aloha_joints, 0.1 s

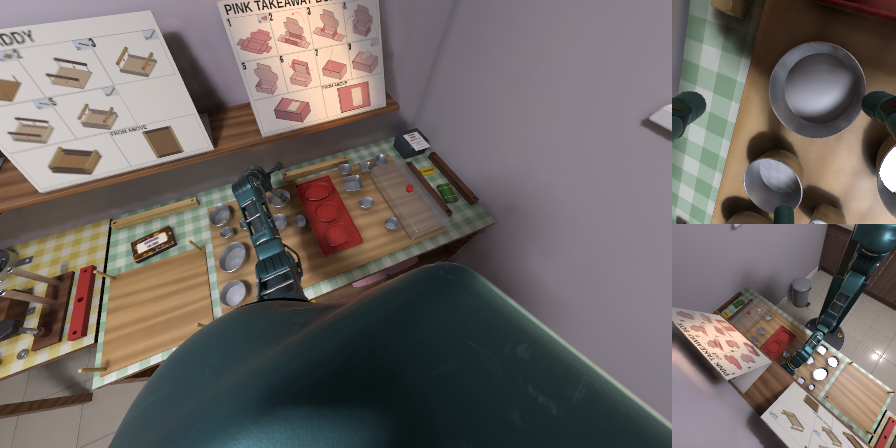R joints 16 35 66 -21 -44 -156, 672 -218 92, 29 -19 -94, -79 51 -35, 127, tips 0 -72 152, 63 36 153, -62 36 153. Torso joints 652. Base. Head -42 59. Camera 80 -46 772, 38 -35 -85, -68 -74 0
[0.287, 0.615, 1.147, -0.366, -0.761, -2.723, 0.86, 0.000, -0.072, 0.152, 0.063, 0.036, 0.153, -0.062, 0.036, 0.153, 0.652, 0.000, 0.000, 0.000, -0.741, 1.025]

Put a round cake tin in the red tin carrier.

[0.345, 0.693, 0.971, -0.391, -0.665, -2.687, 0.86, 0.000, -0.072, 0.152, 0.063, 0.036, 0.153, -0.063, 0.036, 0.153, 0.652, 0.000, 0.000, 0.000, -0.741, 1.025]
